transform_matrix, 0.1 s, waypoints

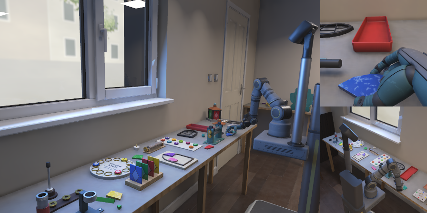R 428 -72 11, 21 70 -68, 96 -28 0, 29, tips 13 9 104, 13 65 105, 5 36 60. Base. Camera -195 1709 524, 59 -79 -16, -80 -60 2
matrix: 0.193 0.959 0.206 0.428 0.655 -0.283 0.701 -0.072 0.731 -0.001 -0.682 0.011; gripper: 0.029; thumb: 0.013 0.009 0.104; index: 0.013 0.065 0.105; middle: 0.005 0.036 0.060
base: 0.000 0.000 0.000

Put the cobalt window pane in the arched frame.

matrix: 0.193 0.959 0.206 0.430 0.655 -0.283 0.701 -0.072 0.731 -0.001 -0.683 0.032; gripper: 0.014; thumb: 0.013 0.024 0.102; index: 0.014 0.051 0.103; middle: 0.005 0.036 0.057
base: 0.000 -0.001 0.000
